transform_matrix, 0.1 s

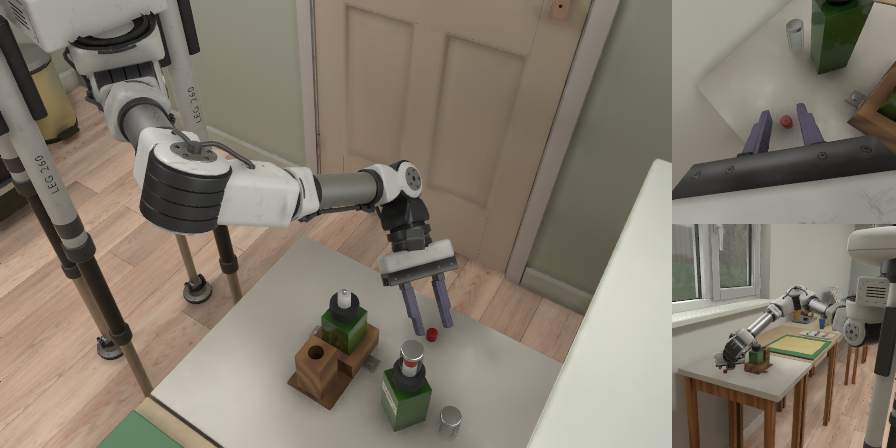R 783 151 35, 71 -32 -63, -43 -90 -1, 35. Base. Camera 1055 -293 780, -51 47 -72, 68 73 -1
matrix: 0.566 -0.427 0.706 0.783 -0.277 -0.904 -0.324 0.151 0.777 -0.012 -0.630 0.035; gripper: 0.035
base: 0.000 0.000 0.000

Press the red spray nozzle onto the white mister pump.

matrix: 0.566 -0.427 0.705 0.784 -0.279 -0.904 -0.323 0.152 0.776 -0.014 -0.631 0.022
